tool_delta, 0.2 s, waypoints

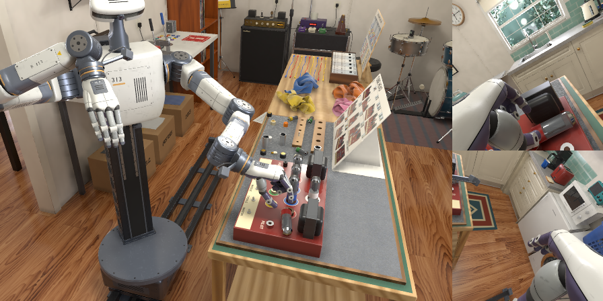R -288 451 844, 0 100 0, 50 0 -86, 96, tips 15 -12 123, 21 106 124, 4 106 125, -13 107 122, -28 104 102. L 170 656 818, 44 87 -23, -87 47 13, 19, tips 15 -23 124, 15 -70 126, 6 -44 75, -10 -40 66, -22 -39 59. Base. Camera 788, 1 51 86, 100 -2 0

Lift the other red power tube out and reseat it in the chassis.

R500499501 L497508516500500499499t500500500i500500499m501500500r500500500l501500500 B500500500
